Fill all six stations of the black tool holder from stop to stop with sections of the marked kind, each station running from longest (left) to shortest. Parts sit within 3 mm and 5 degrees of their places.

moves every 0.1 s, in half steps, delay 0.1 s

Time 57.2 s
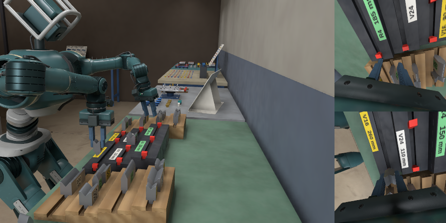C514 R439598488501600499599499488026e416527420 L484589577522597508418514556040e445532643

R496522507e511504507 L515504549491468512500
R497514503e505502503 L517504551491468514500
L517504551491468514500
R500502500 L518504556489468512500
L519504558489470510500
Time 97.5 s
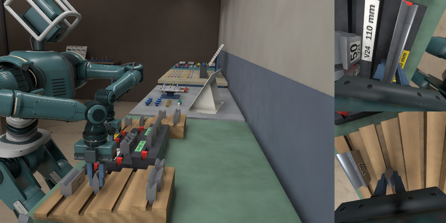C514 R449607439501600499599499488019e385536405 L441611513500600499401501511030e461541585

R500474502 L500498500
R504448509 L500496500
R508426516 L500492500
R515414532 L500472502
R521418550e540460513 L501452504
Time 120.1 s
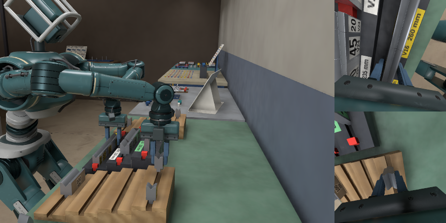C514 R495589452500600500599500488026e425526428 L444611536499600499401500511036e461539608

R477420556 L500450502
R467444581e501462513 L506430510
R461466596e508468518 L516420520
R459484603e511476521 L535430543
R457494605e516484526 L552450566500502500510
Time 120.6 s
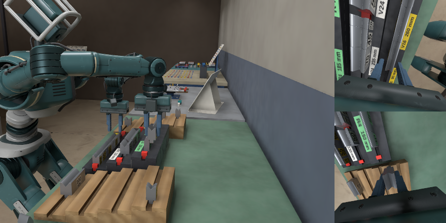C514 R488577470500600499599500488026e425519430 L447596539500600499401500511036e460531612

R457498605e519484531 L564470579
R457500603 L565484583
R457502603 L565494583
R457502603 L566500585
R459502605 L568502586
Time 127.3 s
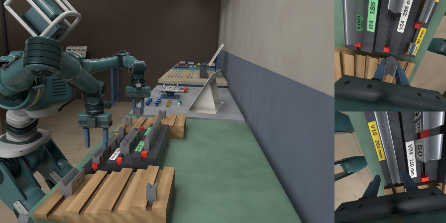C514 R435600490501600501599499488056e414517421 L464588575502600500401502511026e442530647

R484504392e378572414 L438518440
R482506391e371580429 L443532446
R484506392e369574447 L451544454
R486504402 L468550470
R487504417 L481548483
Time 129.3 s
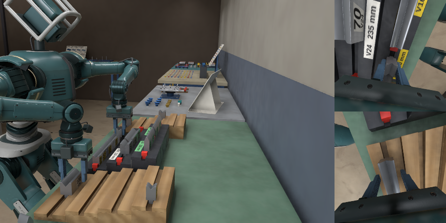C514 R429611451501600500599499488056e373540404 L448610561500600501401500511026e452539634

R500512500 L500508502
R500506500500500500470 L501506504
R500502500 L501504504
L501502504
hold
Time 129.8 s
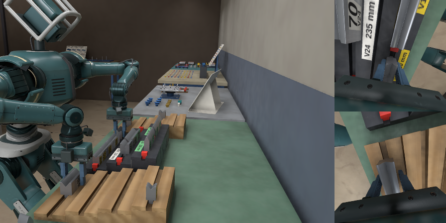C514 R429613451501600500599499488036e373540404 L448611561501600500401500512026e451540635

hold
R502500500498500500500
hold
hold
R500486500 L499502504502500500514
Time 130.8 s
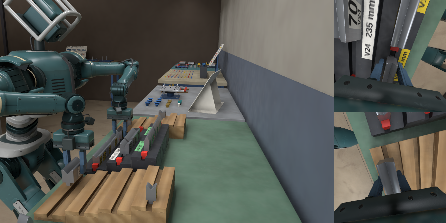C514 R431600457501600499599499488036e378537404 L448611562500600501401500512036e451540635

R533456596 L500476500
R536468601e623448543 L501458502e497472505
R536472601e620448557 L507442512e486462515
R538472601e612452567 L515436524500500500520
R537472603e604462574 L530446546
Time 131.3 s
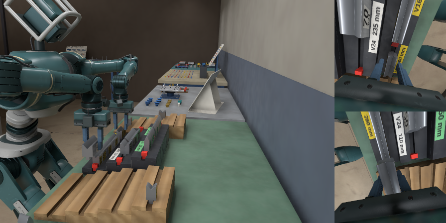C514 R440592482501600499599499488036e409524416 L450599564501600501401501511037e448533638

R537472603e594468580 L544464566
R537472603e585472586 L553482580
R537472603e576474590 L555494583
R536474601e565478591 L553500582500500500500
R537472603e558482596 L555500583
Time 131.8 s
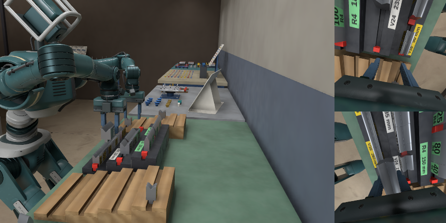C514 R450587509501600499599499488036e432517439 L463594584501600501401500512056e435533654

R536472601e548486593 L555500583
R536472601e541488596 L555500583498500500500
R536476601e534492598 L555500583
R536478601e528496601 L555500583
R538484601e523502604 L555500583
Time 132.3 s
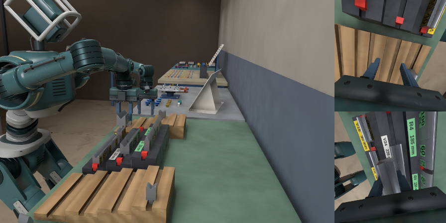C514 R460582536501600499599499488036e442515465 L478594606500600500401500512056e426535661

R538494601e519510605 L557500583
R536512599e513522602 L555500581
R536526593e508528598 L554500578
R526544566e505536573 L544500566
R518552539e504536544 L537500554500500498500
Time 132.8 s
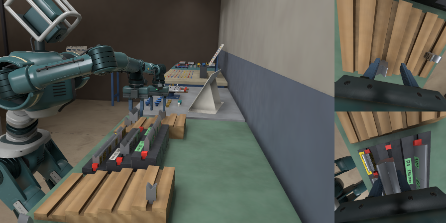C514 R468588560501600499599499488036e446522490 L492594627500600500401500512056e425536661

R508544516e503528521 L524498537
R505524505e502514509 L515498522
R502508499500500500500e501506502
Re500498500
L500498500
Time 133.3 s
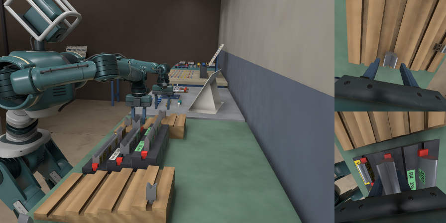C514 R470596563501600500599499488036e446527493 L496595632501600500401501512056e425536661

L500498500
hold
hold
R499498494 L500506500498498500500
R501502488 L498512500
R501504488498502500500 L498522500
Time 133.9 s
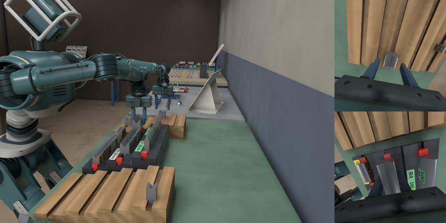C514 R470597561501600500599499488036e447527492 L496596633501600499401501511056e425536661

R502502492 L498528500
R499504496 L500530500
R499508498 L500528500
R499512498 L500524498
R499512498 L498518500
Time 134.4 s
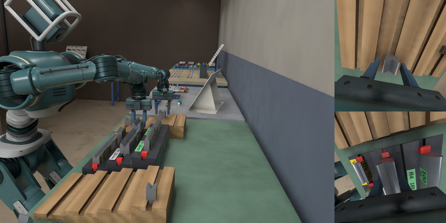C514 R470600561501600499599499488036e447529492 L496603632501600499401501511056e426538661

R499512498 L500508500
R499512498 L498504500500500500470
R500510498
R500510498
hold
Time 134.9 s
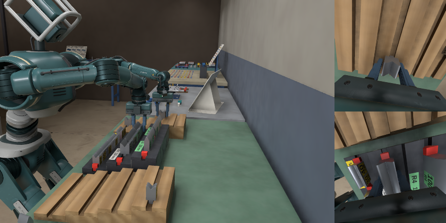C514 R470604561501600499599499487036e447531492 L496605632501600499401501511036e426539661

hold
R500506498500500500514
R500504498500500500510
hold
R498496500 L500498500
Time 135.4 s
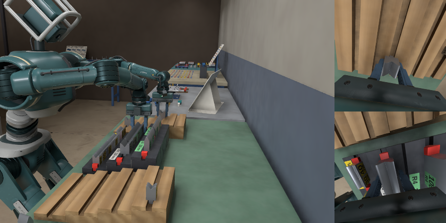C514 R470605560500600499599499487046e447531492 L496605632501600499401501511036e426539661

R498496500 L500488500
R500490500 L500472500
R500472500 L499446494
R500448500 L496428481
R499424494 L489430452
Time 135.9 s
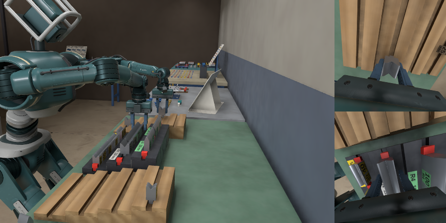C514 R470601560501600499599499487046e447530492 L496597632501600499401501511036e426538661

R500410484 L483446424
R506414456 L479462405
R511434429 L476476400e525482481
R514458407 L475484398e530484476
R514476395 L475484396e538484468
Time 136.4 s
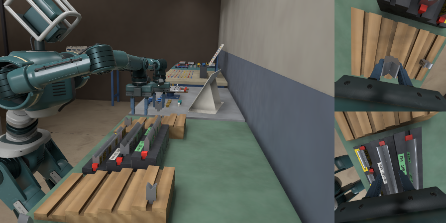C514 R472581549501600500599499487046e446519483 L491587610501600499401501511036e430534658

R515492393 L477486398e539486466
R516502389 L477484398e543484459
R515508393e477500414 L476484400e543484455
R517510391e472500417 L475484398e545484447
R517510393 L475486398e544484445
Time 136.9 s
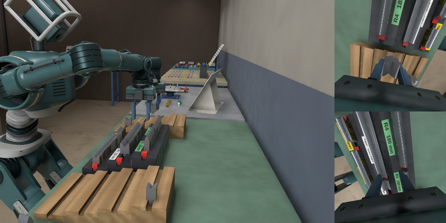C514 R476580518501600500599499488046e440517454 L483583580501600499401501511036e443529645

R515510391 L477486398e543484438
R515508393 L477484398e543484430
R515510393 L476486400e540484425
R515510393 L476486400e534480424
R515510391 L477486398
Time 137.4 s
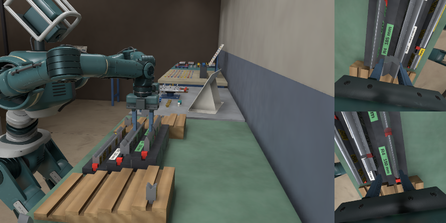C514 R479583492501600500599499488046e432520438 L477581556501600499401501511036e452525630

R515508391 L475486398
R515510391 L475486398
R517510391 L477486398
R517510391 L477488398
R517510393 L475494398
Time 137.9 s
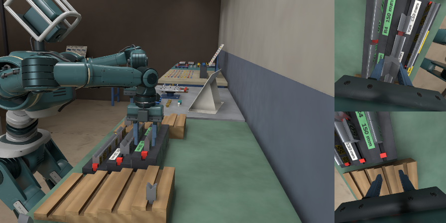C514 R484586461500600500599500488046e420526423 L470577526500600499401500511036e459522602

R515510393e472506477 L475500398
R515510393 L476508400
R517508393 L478518402
R517510393 L478534409
R517508393 L480550417
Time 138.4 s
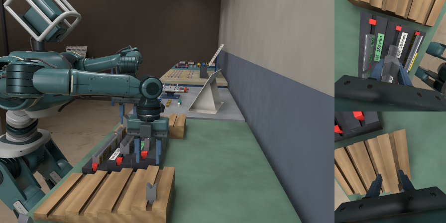C514 R488588432500600500599500488046e415529418 L463582500500600499401500511036e458524576

R514508405 L487560441
R510506420 L493560468
R508504447 L499546487
R505502468 L499528496
R501502486 L500512500
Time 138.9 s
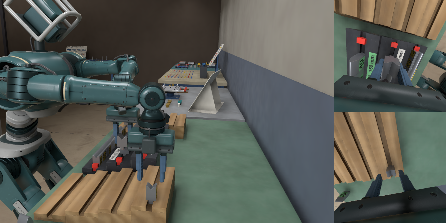C514 R490590414500600500599500488046e416531419 L461595491500600498401500511036e456532567

hold
hold
hold
hold
R500504500 L498506501
R500512500500500498500 L497514503500502500500
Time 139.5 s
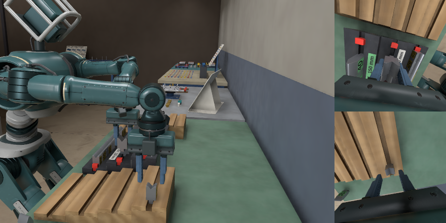C514 R490590413500600499599500487046e416531419 L461595491500600498401500511036e456532567

R500520500 L499520506502502500500
R500524500 L499520504
R500526500 L500520502
R500526500 L500518500
R500522500 L500514502
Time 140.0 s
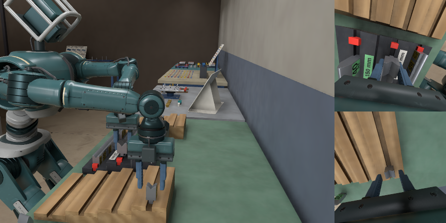C514 R490595413501600500599499487046e415533418 L461601492500600499401500512036e457535567

R500516500 L500512502
R500510500 L501508502
R500504500500500500470 L501504504
L501502504
L501504504
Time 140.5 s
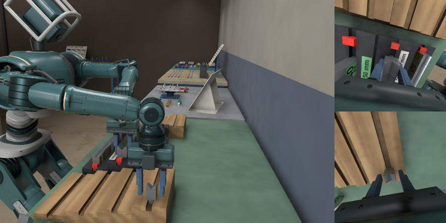C514 R490599413501600500599499487041e416535418 L461604492500600499401500512036e457536567

hold
hold
L500502502500500500514
R502498500 L500502502500500500510
R502486500 L500500500
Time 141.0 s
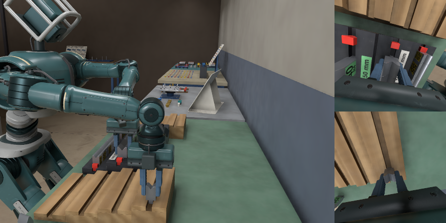C514 R490599413501600500599499487026e416535418 L461605493500600498401500512044e457537568

R500472502 L500496500
R494452515 L500494500
R488444534e487468495 L500490500
R479454565 L500472500
R471474590 L499454506
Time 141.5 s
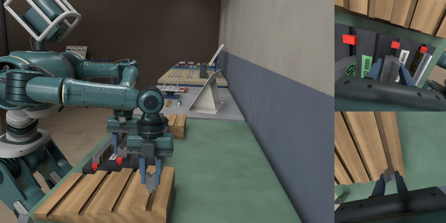C514 R489589418501600499599499487026e413529417 L461603493500600498401500512046e457535568

R466488601 L498448526
R467492605 L494450552502500500510
R467496607 L491466580e515466577
R467496607 L491484599500500500500e515472596
R467496607 L491498607
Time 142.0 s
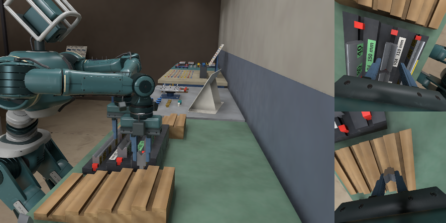C514 R480587445501600499599499487026e412527417 L460592505500600499401501512056e460527584

R467496605 L489504608
R465498607e528484523 L489506610
R465496605e530480528 L489504608
R465496605e535482533 L489504608
R468496603e540486538 L489504606
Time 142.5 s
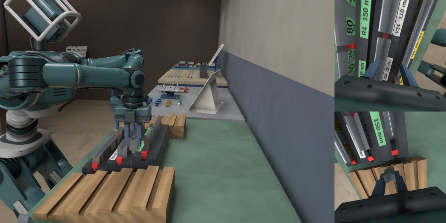C514 R472586470501600499599498487026e417524421 L458592531501600498401501512056e460526607

R467496605e545484545 L491504609
R465496607e545482552 L491504609
R465496605 L489504608
R465496605 L489504608
R467498605 L489504606
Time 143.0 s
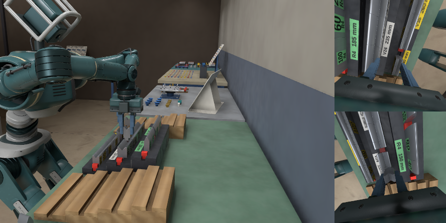C514 R463585500501600499599498487026e431519437 L455593562501600498401501512056e446528640

R467498607 L489504608
R467498605 L489504608e407518591
R465498605 L489504608e398522583
R466506603 L489504606e395526570
R468514601 L491504607
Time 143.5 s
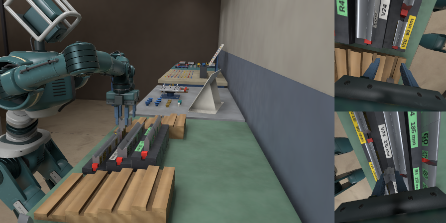C514 R454585528501600499599499487026e441517459 L453594591501600499401501512056e421534663

R468528599 L491506607
R470540592 L490510603
R478554569e513524575 L492524588
R486560544e509524551 L495534567
R493550521 L498534536
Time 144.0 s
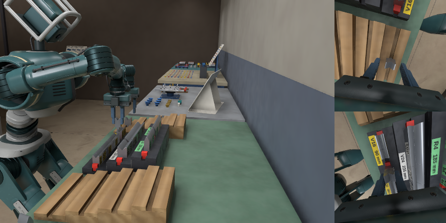C514 R447596551501600499599499488026e446522481 L451598617501600499401501512056e396542672

R498530508 L499526514
R502514500 L499514504
hold
hold
hold
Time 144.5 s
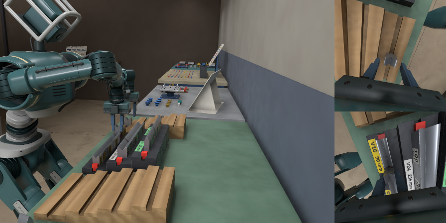C514 R447602553501600500599499487026e447524482 L451603621501600500401501512056e395542672

hold
R499500504500500502500 L500506500
R500504508501500502500 L500512500
R500506510 L498518500
R500508508 L498522500
R499510504 L500524500500500498500
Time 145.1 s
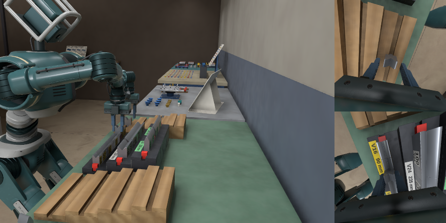C514 R447603554500600500599500488026e447525484 L450606621501600500401501512056e395543672

R500514502 L500524500
R500516500 L500520500
R502518500 L500514500
R500518500 L500510500
R500516500 L500506500500500500470
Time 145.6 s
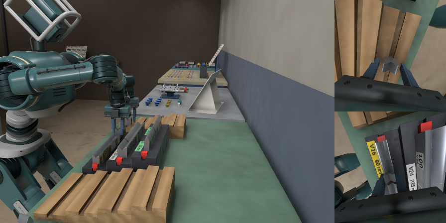C514 R447608554500600500599500487026e448528484 L450611621502600500401502512056e396543672

R500514500
R500512500
hold
hold
R500502500500500500514
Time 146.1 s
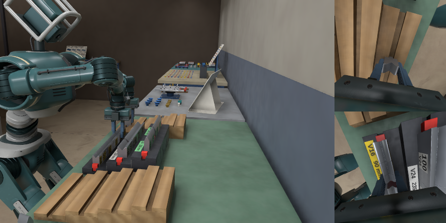C514 R447610554500600500599500487026e448529485 L450611621502600500401502512036e396543672

R500500500500500500510 L500498500
L500490500
L500478498
R498496500 L500458498
R498490500 L499442494
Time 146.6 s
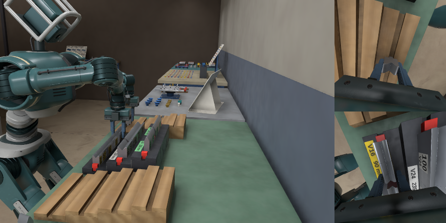C514 R447610554500600500599500488036e448529485 L450607621502600500401502512036e395543672

R500472498 L502436476
R500454492 L503444453
R494452464500508500500 L506456432500500500500
R489462434500516502512 L507468417e581470478
R485480408500522502500 L509480410e594464469
